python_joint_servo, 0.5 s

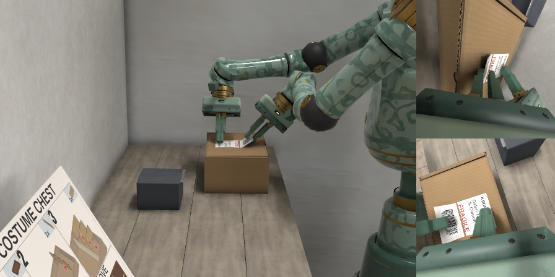R joints 61 9 -56 48 105 -91 -47, 558 -42 902, -9 50 -86, 99 17 0, 0. L joints 45 -5 -75 83 35 -119 37, 470 -56 909, 66 17 -73, 71 19 68, 10. Torso joints 399. Base. Camera 117 1568 1345, 27 -93 -26, -96 -29 0
right.servo_j([1.070, 0.165, -0.982, 0.831, 1.833, -1.589, -0.829])
right.gripper.move(0.000)
left.servo_j([0.777, -0.091, -1.317, 1.441, 0.611, -2.084, 0.651])
left.gripper.move(0.010)
torso.move(0.399)
base.move(0.000, 0.000, 0.000)

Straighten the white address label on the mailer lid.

right.servo_j([1.067, 0.176, -0.987, 0.861, 1.829, -1.589, -0.808])
left.servo_j([0.606, 0.000, -1.272, 1.755, 0.624, -2.351, 0.731])
left.gripper.move(0.050)
